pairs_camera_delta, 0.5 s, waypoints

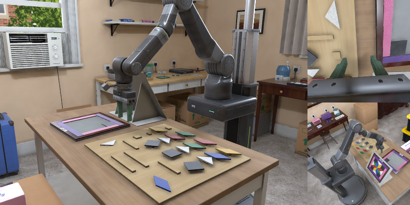R -127 62 1142, 0 97 25, -65 -19 74, 60. Base. Camera 428, 0 -97 -25

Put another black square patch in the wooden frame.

position x=+125 y=+41 z=-139 rotation rx=+0.1 ry=+1.6 rz=+0.4 | base forward=+0 left=+0 turn_left=+0.0
